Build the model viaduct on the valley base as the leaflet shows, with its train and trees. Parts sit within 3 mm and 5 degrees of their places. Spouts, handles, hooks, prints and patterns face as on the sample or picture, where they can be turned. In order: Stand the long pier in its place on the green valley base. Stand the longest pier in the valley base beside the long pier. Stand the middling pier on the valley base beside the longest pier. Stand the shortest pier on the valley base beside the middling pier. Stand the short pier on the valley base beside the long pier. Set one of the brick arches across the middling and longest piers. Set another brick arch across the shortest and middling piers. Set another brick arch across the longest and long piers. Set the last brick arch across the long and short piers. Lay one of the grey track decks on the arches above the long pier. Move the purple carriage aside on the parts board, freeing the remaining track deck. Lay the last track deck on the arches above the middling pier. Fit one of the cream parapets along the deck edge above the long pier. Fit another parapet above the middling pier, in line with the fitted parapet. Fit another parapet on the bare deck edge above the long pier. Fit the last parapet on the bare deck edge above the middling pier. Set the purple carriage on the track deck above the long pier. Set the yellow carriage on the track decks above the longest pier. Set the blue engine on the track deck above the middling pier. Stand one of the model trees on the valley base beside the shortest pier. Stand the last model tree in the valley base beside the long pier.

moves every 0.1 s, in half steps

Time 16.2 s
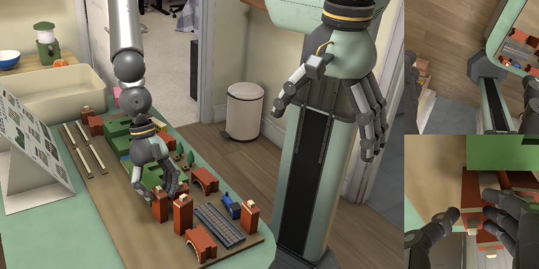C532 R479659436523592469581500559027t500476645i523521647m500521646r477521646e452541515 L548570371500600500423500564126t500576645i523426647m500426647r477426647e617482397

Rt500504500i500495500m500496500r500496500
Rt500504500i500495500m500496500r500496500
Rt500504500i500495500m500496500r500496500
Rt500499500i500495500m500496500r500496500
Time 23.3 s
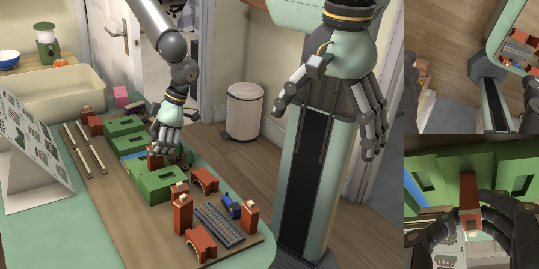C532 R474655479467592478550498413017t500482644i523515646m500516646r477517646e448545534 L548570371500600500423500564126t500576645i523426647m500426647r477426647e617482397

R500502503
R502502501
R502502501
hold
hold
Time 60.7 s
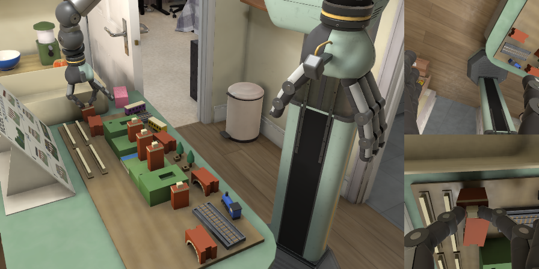C532 R404658553506600503584493554014t500483645i523586642m500514645r477586641e453539578 L548570371500600500423500564126t500576645i523426647m500426647r477426647e617482397

R510444493499500502500
R524434488t500517493i500497502r500496502
R544432476499502502500i500496502r500496502
R566440463499502502500
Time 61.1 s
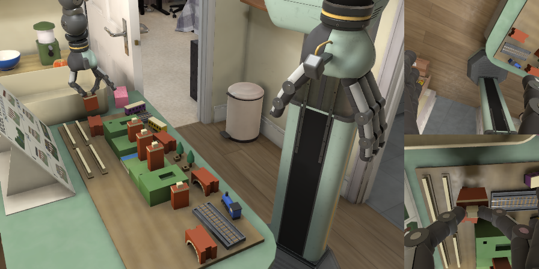C532 R410644549504600503585495553014t500483645i523582644m500514645r477582643e457535586 L548570372500600500423500564126t500576645i523426647m500426647r477426647e617482397

R580456451498502503500i500499500r500497501
R590474445496502505500i500498500r500497501
R590488445496502505500
R585496449498502503500i500497501m500481493r500498501
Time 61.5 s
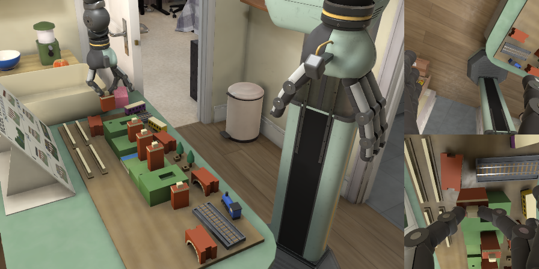C532 R429640537501600500585499552014t500483645i523579644m500514645r477579644e461534594 L548570371500600500423500564126t500576645i523426647m500426647r477426647e617482397

R576500453496502502500
R567502458496502502500
R553504470
R540506478
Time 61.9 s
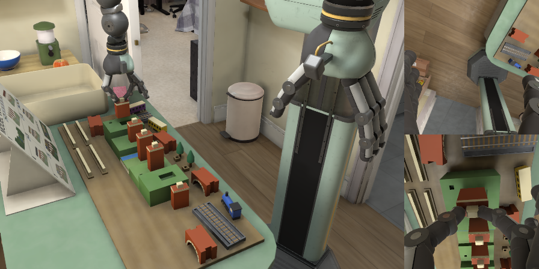C532 R442641529499600499586501551014t500483645i523578645m500514646r477578645e461534594 L548570371500600500423500564126t500576645i523426647m500426647r477426647e617482397

R527508485
R515510494
R506508499
R502502501499502502500
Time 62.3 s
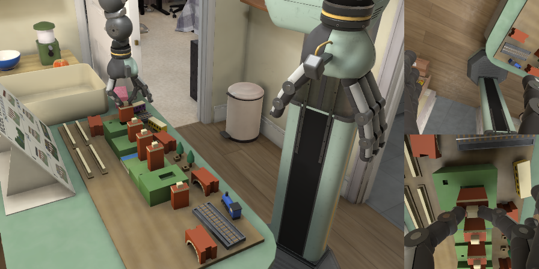C532 R444643528499600499586501551014t500483645i523578645m500514646r477578645e460535592 L548570371500600500423500564126t500576645i523426647m500426647r477426647e617482397

hold
hold
hold
R503502500503498500500
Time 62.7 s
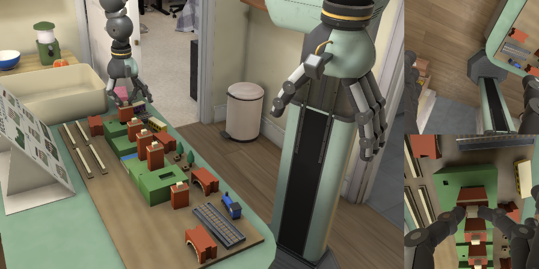C532 R444643528499600498586502550014t500483645i523578645m500514646r477578645e460535592 L548570372500600500423500564126t500576645i523426647m500426647r477426647e617482397

R502508497504498501500
R502508497
R503506500
R503506502
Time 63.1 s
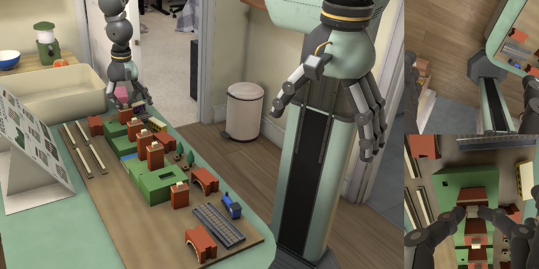C532 R444645528499600500586501551014t500483645i523578645m500514646r477578645e459535590 L548570371500600500423500564126t500576645i523426647m500426647r477426647e617482397

R503506502
hold
hold
R503500500
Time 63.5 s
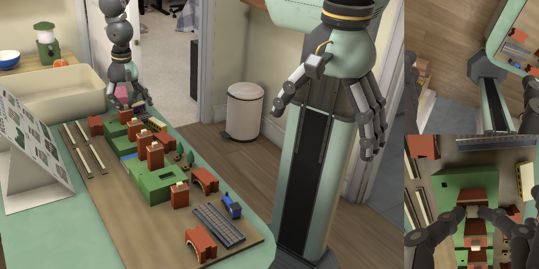C532 R444646528499600500586501551014t500483645i523578645m500514646r477578645e459535590 L548570371500600500423500564126t500576645i523426647m500426647r477426647e617482397

hold
Rt500518492m500482493
hold
R503502500498500499500
hold
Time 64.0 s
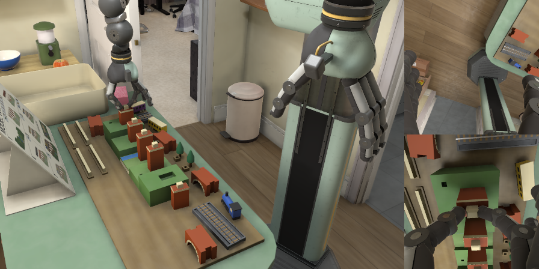C532 R444646528499600500586501551014t500483645i523578645m500514646r477578645e459535590 L548570371500600500423500564126t500576645i523426647m500426647r477426647e617482397

R503502502
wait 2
Rt500513494m500487495
Rt500505499m500495499
Rt500499500m500500501
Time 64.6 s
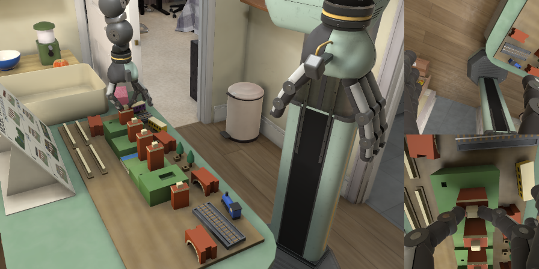C532 R444646528499600499586501551014t500482645i523578645m500514646r477578645e459535590 L548570371500600500423500564126t500576645i523426647m500426647r477426647e617482397

Rm500501500
Rm500502500
Rt500499499
Rt500497500m500505501
Rt500494500i500508496m500508501r500508496
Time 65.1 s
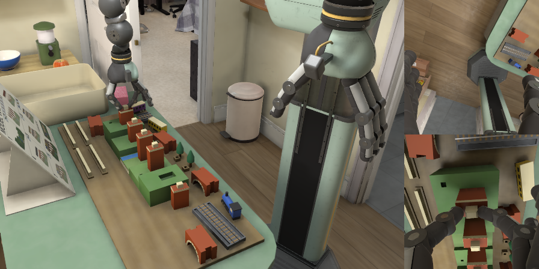C532 R444646528499600500586501551017t500480645i523578645m500515645r477578645e459535590 L548570371500600500423500564126t500576645i523426647m500426647r477426647e617482397

Rt500496500i500514493m500509502r500515491
Ri500514492m500510502r500516491
R503498500i500513491m500509502r500515490
R503492500i500512491m500508502r500511492
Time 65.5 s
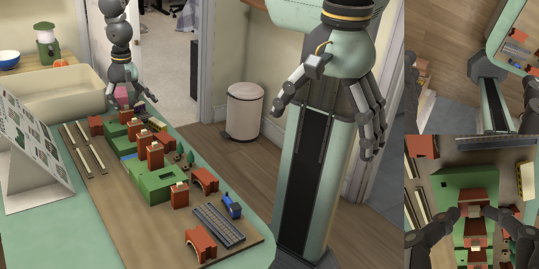C532 R444646528499600500586501551029t500477645i523595635m500523646r477596634e459535590 L548570371500600500423500564126t500576645i523426647m500426647r477426647e617482397

R502486501r500507494
R502476501m500500501
R503468500i500502498m500496500
R504472501m500495499r500503497
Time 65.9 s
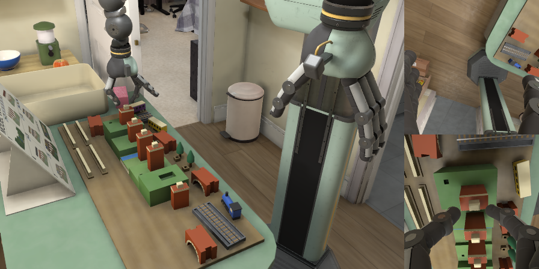C532 R444641528499600499586501551030t500477645i523601630m500525647r477599632e460535592 L548570372500600500423500564126t500576645i523426647m500426647r477426647e617482397

R504482501i500501499
R503492500
hold
hold
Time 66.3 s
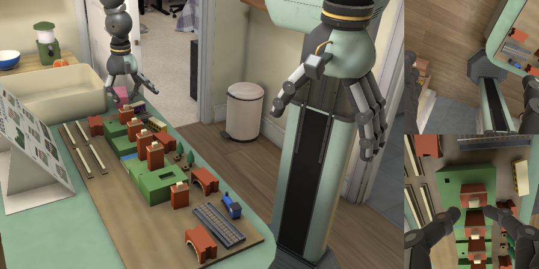C532 R444640528499600499586501551028t500477645i523602629m500522647r477600632e460534592 L548570371500600500423500564126t500576645i523426647m500426647r477426647e617482397

Rt500497501i500499501m500502501r500502498
Rt500485504i500492506m500515504r500496503
Rt500470505i500482513m500533504r500487509
Rt500456501i500476515m500540501r500480512
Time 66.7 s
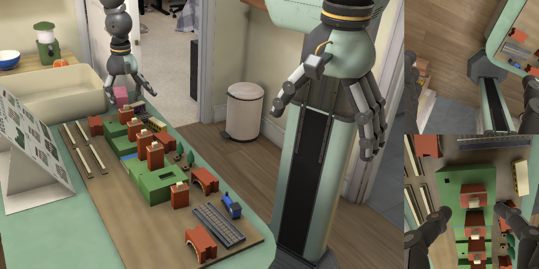C532 R444640528499600500586501551067t500459650i523591638m500544651r477589640e460534592 L548570372500600500423500564126t500576645i523426647m500426647r477426647e617482397

Rt500460496i500479511m500537496r500485508
Ri500487506
Rt500486496r500500499
Rt500493497i500498501r500503497
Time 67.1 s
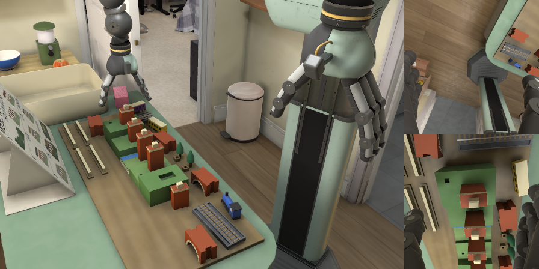C532 R444640528499600500586501551126t500426646i523575646m500573647r477573649e460534592 L548570371500600500423500564126t500576645i523426647m500426647r477426647e617482397

Rt500497499r500505497
R503494500500502500500t500502500i500495501m500497500r500498498
R503488500498504499500t500506500i500492501m500494500r500494498
R504486501498510499500t500509500i500490500m500491500r500491498
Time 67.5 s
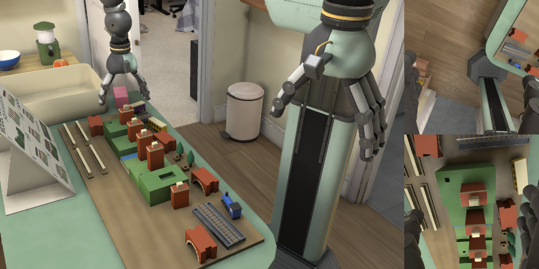C532 R444639528500600499587501549121t500430646i523568647m500568647r477567649e461534593 L548570371500600500423500564126t500576645i523426647m500426647r477426647e617482397

R503488502496516499500t500510499i500490499m500490499r500493497
R502492501494524498500t500509499i500490499m500490499r500493498
R502494501492532497500t500507499i500490499m500490499r500492499
R503494502492534497500t500506500i500490500m500490500r500491500
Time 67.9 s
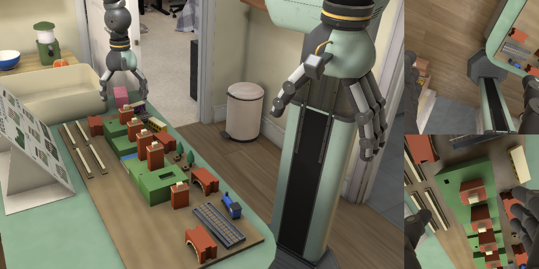C532 R444637528501600494595501531098t500440645i523555646m500555646r477557646e462534596 L548570372500600500423500564126t500576645i523426647m500426647r477426647e617482397

R503494502491536498500t500507499i500489500m500489500r500490500
R503496502490538500500t500507499i500488500m500488500r500489500
R504496501490538500500t500508499i500488500m500488500r500488500
R504496501490536500500t500508500i500488500m500488500r500488500e518506519
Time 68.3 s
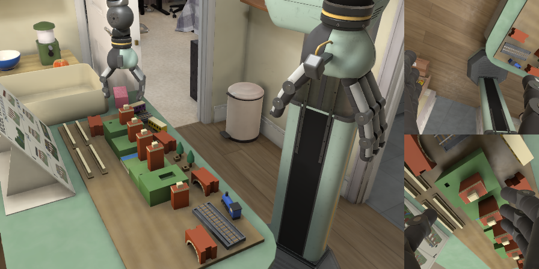C532 R444637528499599487600501503076t500447645i523542646m500542646r477544646e466534600 L548570372500600500423500564126t500576645i523426647m500426647r477426647e617482397

R503496502490536500500t500509500i500489500m500488500r500488500
R503496502490536500500t500510500i500488500m500488500r500489500
R504496501489536501500t500510500i500489500m500489500r500489500
R504498501490538503500t500510500i500495500m500495500r500490500e519506517
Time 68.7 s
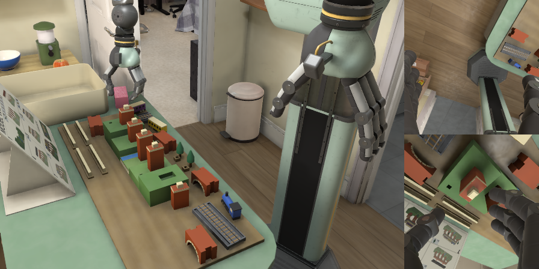C532 R444637528494598481597501475053t500457645i523528646m500528646r477531646e471534605 L548570372500600500423500564126t500576645i523426647m500426647r477426647e617482397

R506500502492538504500t500511500i500496500m500496500r500495500
R504498501492536504500t500511500r500496500
R506498502492536504500i500500501m500500501r500500501
R504498501491536506500t500503500i500497500m500497500r500497500
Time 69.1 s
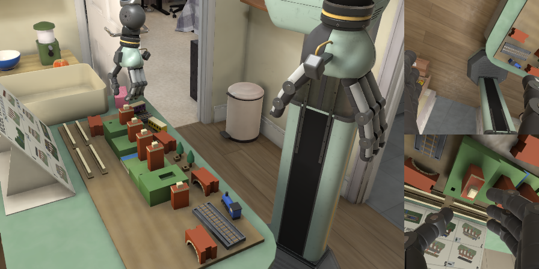C532 R445637528485596478586501449041t500468645i523527647m500527647r477527647e475535609 L548570371500600500423500564126t500576645i523426647m500426647r477426647e617482397

R504500501491536506500i500499500m500499500r500499500
R504500501491536506500t500503500e512508507
R504498501492538507500i500499500m500499500r500498500
R503498500494536508500t500509498i500496499m500496499r500495499
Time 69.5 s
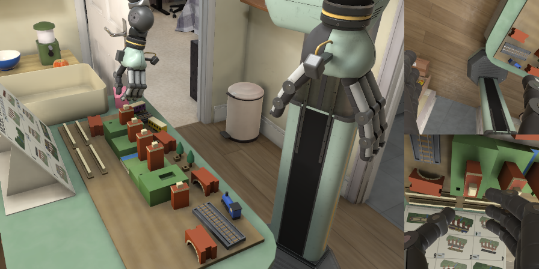C532 R445637528475594478568501427037t500470645i523525647m500525647r477525647e477536611 L548570372500600500423500564126t500576645i523426647m500426647r477426647e617482397

R506500499495530506500t500502500i500501500m500501500r500500499
R506498499495526506500t500501500i500501500m500501500r500501500
R504498501496522505500
R504500501498516503500
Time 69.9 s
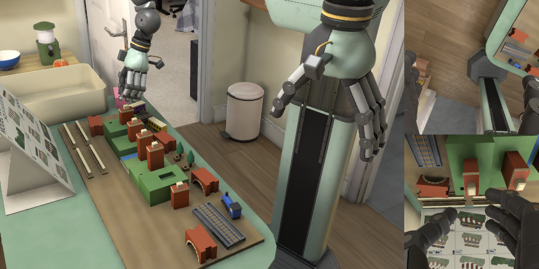C532 R445637528467592480553501415034t500473644i523525646m500525646r477525646e477536611 L548570371500600500423500564126t500576645i523426647m500426647r477426647e617482397

R504502501499510502500r500501500
R503500500499504502500
hold
hold
hold
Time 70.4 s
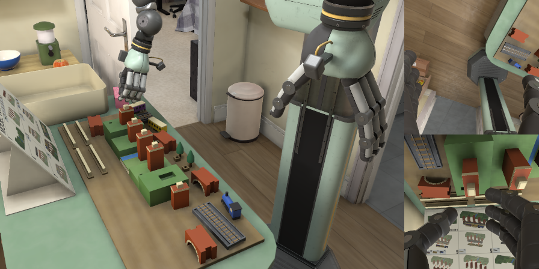C532 R445637528466592481551501414034t500473644i523525646m500525646r477525646e476536610 L548570371500600500423500564126t500576645i523426647m500426647r477426647e617482397

R506502502499500502500
R506508502496500505500
R506518502e494494495
R503528502e481490483
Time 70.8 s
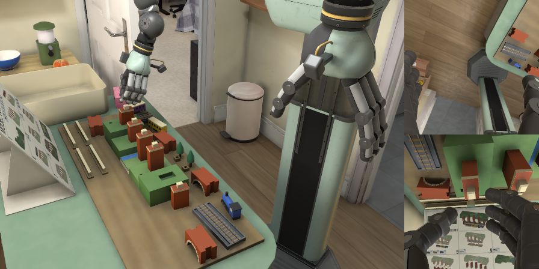C532 R445640528464591480551501414034t500473644i523525646m500525646r477525646e476535611 L548570372500600500423500564126t500576645i523426647m500426647r477426647e617482397

R502538501499500502500e473490477
R503544500e471496473
R503540500e472500471
R503530500
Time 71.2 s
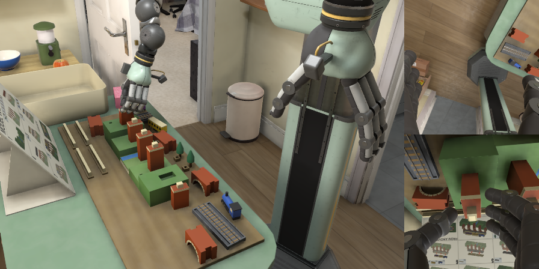C532 R445649528464591479551500414034t500473644i523525646m500525646r477525646e471534605 L548570371500600500423500564126t500576645i523426647m500426647r477426647e617482397

R503520502
R504510501
R503504500
hold
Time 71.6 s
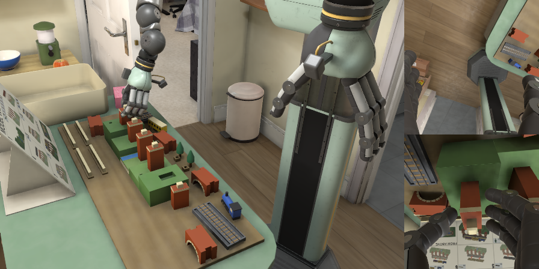C532 R446652528464591479551500414034t500473644i523525646m500525646r477525646e469535603 L548570372500600500423500564126t500576645i523426647m500426647r477426647e617482397

hold
hold
Rt500503500i500497500m500497500r500497500
Rt500504500i500495500m500495500r500496500
Rr500496500
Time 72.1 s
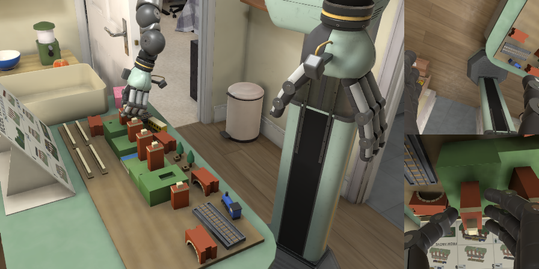C532 R445652528464591479551500414030t500474644i523523646m500523646r477523646e469535603 L548570371500600500423500564126t500576645i523426647m500426647r477426647e617482397

Rt500504500i500495500m500495500r500496500
Rt500504500i500495500m500495500r500496500
Ri500495500m500495500r500496500
Rt500504500i500499500m500501500r500496500
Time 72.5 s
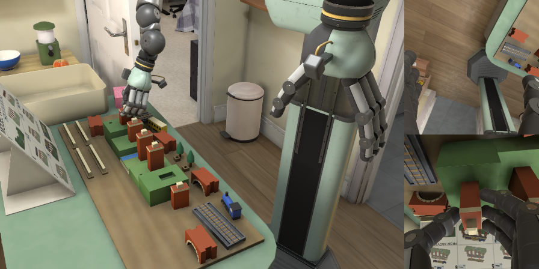C532 R446652528464591479551500414022t500479644i523518647m500518647r477519646e469535603 L548570371500600500423500564126t500576645i523426647m500426647r477426647e617482397

Rt500504500i500501500m500501500r500496500
Rt500499500r500499500
Rt500507498i500494499m500494499r500496499
Rt500515494i500490497m500489497r500491497
Rt500522490i500486495m500486495r500487495
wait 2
R502502501t500524489i500486495m500486495r500486495
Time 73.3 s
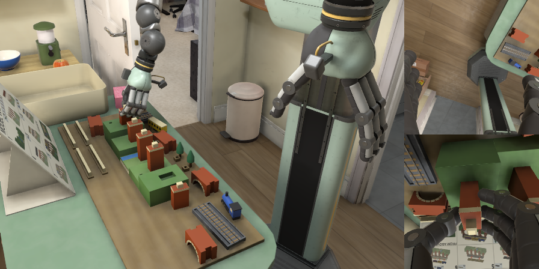C532 R446652528464591479551500414017t500482644i523517646m500517646r477517646e469535603 L548570371500600500423500564126t500576645i523426647m500426647r477426647e617482397

R503508500
R503510500501500498500
R502514501502500497500i500486495
R500516500504500495500
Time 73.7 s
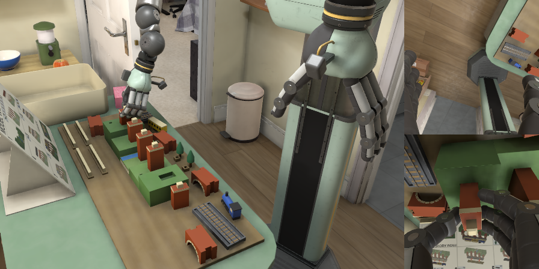C532 R446653528464591480551500414017t500482644i523516646m500516646r477517646e468535602 L548570371500600500423500564126t500576645i523426647m500426647r477426647e617482397

R500518500504500495500
R500518500504500495500
R502518501
hold
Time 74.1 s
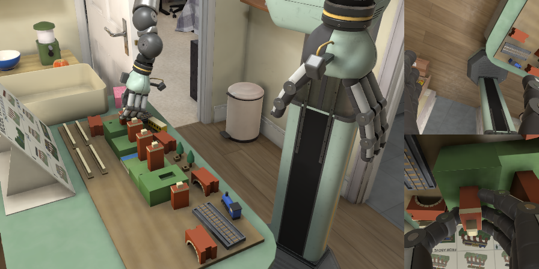C532 R445655528466592481550501414017t500482644i523516646m500516646r477516646e466536600 L548570371500600500423500564126t500576645i523426647m500426647r477426647e617482397

R502514501501500498500
hold
hold
R500510503500500497500
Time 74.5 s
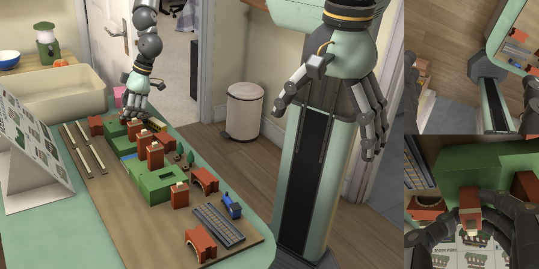C532 R445655528466592481550501414017t500482644i523516646m500516646r477516646e466536600 L548570371500600500423500564126t500576645i523426647m500426647r477426647e616482397

R500508503497498498500
R500512503
R502516501498500499500
hold
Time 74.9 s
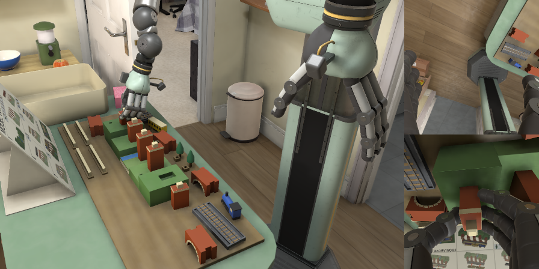C532 R445655528467592480550499414017t500482644i523516646m500516646r477516646e466536601 L548570372500600500423500564126t500576645i523426647m500426647r477426647e617482397

hold
hold
R502508501
R502502501
